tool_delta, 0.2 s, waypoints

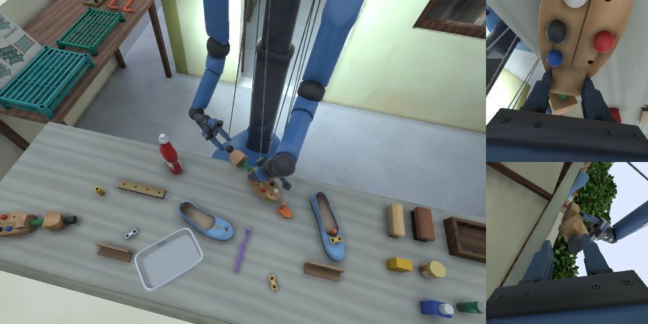R -39 952 654, 63 0 -77, 50 -76 41, 46. L 97 900 479, -29 89 34, -76 -1 -65, 48. Base. Camera 980, 4 86 51, 100 -5 0

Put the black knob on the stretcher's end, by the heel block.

R500500500 L507499512501500501490 B500500500
